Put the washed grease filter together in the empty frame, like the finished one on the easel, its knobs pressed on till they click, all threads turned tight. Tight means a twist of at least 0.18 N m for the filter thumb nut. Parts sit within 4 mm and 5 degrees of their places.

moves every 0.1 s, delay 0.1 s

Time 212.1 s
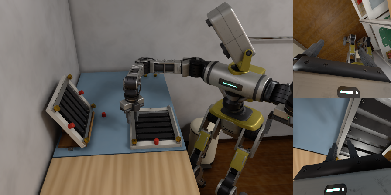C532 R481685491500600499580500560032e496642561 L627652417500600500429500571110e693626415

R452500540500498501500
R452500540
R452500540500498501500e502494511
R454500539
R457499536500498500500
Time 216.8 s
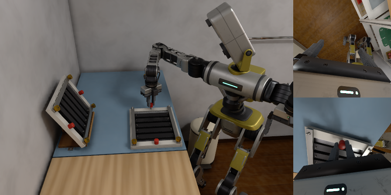C532 R507693535500600500583500556020e520637606 L627652417500600500429500571110e693626415

hold
R500502500
R499504500
R499505500
R500505500
R500506500
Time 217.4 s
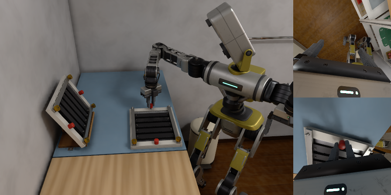C532 R507694535500600500583500556020e520637606 L627652417500600500429500571110e693626415

R500506500
R500506500
R500505500
hold
R500500500
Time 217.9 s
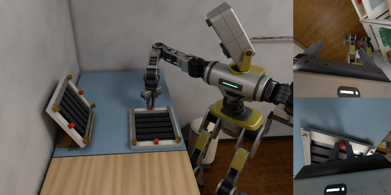C532 R507697535500600500583500557020e520637606 L627652417500600500429500571110e693626415

hold
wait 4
R500500500500500500511
hold
hold
hold
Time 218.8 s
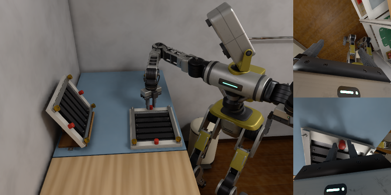C532 R507697535500600500583500557031e520637606 L627652417500600500429500571110e693626415

R500498500
R500493500
R500488500
R500487500
R500488500500499500500
R500493500
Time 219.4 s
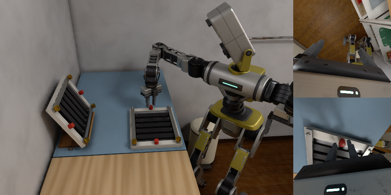C532 R507693535500600500582500557031e521637606 L627652417500600500429500571110e693626415

hold
hold
R500500500500500500469
hold
hold
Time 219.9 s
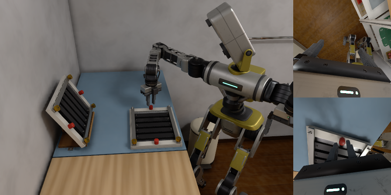C532 R507691535500600500582500557010e521637606 L627652417500600500429500571110e693626415

hold
R500501500
R500505500
R500508500
R500509500
R500510500
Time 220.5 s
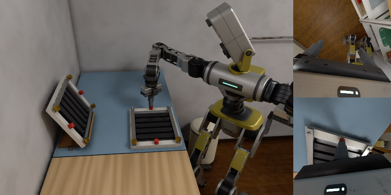C532 R507693535500600500582500557000e521637606 L627652417500600500429500571110e693626415

R500512500
R500515500
hold
hold
hold
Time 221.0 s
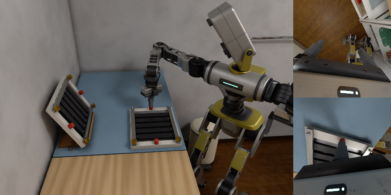C532 R507693535499600500582501557000e521637606 L627652417500600500429500571110e693626415

R500506500
R500496500
R500478500
R501462500
R501464500
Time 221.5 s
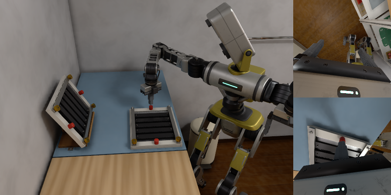C532 R507687535500600500582500557000e521637606 L627652417500600500429500571110e693626415

R500475500
R500486500
R500495500
hold
hold
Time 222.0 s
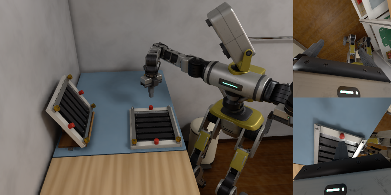C532 R507678535500600500582500557000e519637605 L627652417500600500429500571110e693626415

hold
B500500499
B500500492
B500500480
B500500465
R500500501 L499500500 B500500451
B500500440
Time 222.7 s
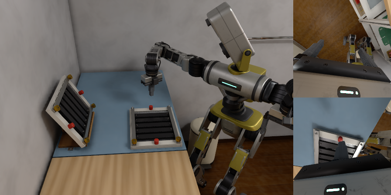C532 R508678542500600500585500553000e524637611 L621652417500600500433500574110e687626412

R500500501500501500500 L499500500 B500500432
B500500428
B500500426
B500500428
B500500434
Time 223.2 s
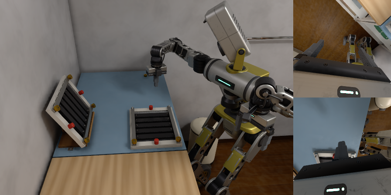C532 R516678569500600500596500529000e549637632 L594652420500600500454500589110e657625398

B500500443
B500500453
B500500466
B500500481
R499500499 L501500500
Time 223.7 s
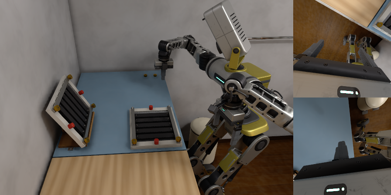C532 R528678588500600500600500510000e572637643 L574652427500600500472500596110e631625393

R499500499500499500500
hold
hold
hold
R499501509500494500536
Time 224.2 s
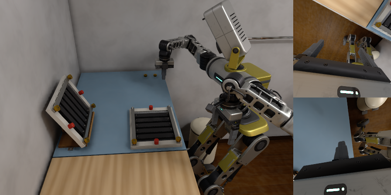C532 R528678589500600500600500509000e573637644 L574652427500600500473500596110e630626393

R496503520500486500500
R493505536500476500500
R490506549500467500500
R489507558500462500500
R488508561500459500500e522500501
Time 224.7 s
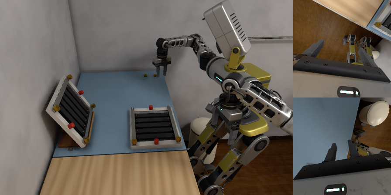C532 R525680606500600500588500547036e583636645 L574652427500600500473500596110e630626393

R488508562501459500500e516503501
R488507562501459501500e509502500
R488507560500460500500e503500500
R489507556500462500500e497501500
R491506544501470500500
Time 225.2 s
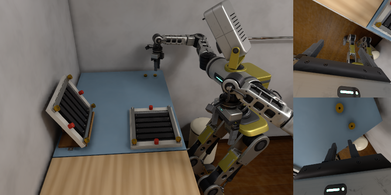C532 R519684639501600499534501594036e590636646 L574652427500600500473500596110e630626393

R494505530501480501500
R496503514501490501500
hold
R499500500500499500500
hold
